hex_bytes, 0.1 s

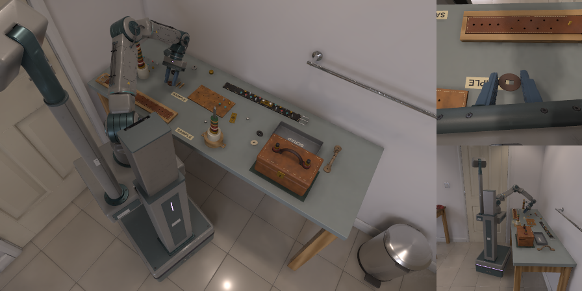R -219 1041 1114, -27 79 -55, -89 1 46, 34. Base. Camera 1118, 3 82 57, 100 -3 0

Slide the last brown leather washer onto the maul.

8B97177E980A7FF7F5C70800800800
